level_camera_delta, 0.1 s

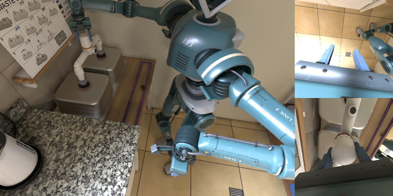R -363 553 918, 0 100 0, 96 0 29, 57. L 119 626 206, 0 100 0, 27 0 96, 53. Base. Camera 927, 2 77 64, 100 -2 0

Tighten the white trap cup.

R500500500499556499490 L500500500 B500500500
